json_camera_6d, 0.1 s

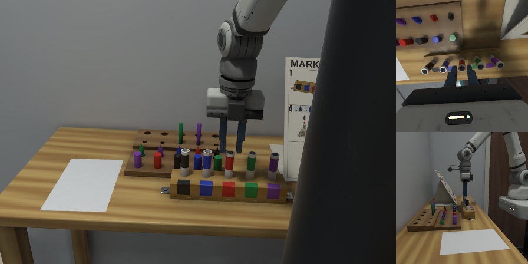R 70 30 755, -4 90 43, 100 4 0, 23. Base. Camera 463, 4 -90 -43
{"arm": {"position": [0.070, 0.030, 0.755], "rotation": [0.016, -0.425, 0.905, 0.999, 0.041, 0.002], "gripper": 0.023}, "base": [0.000, 0.000, 0.000]}

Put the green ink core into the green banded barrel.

{"arm": {"position": [0.070, 0.030, 0.755], "rotation": [0.016, -0.425, 0.905, 0.999, 0.041, 0.002], "gripper": 0.023}, "base": [0.000, 0.000, 0.000]}
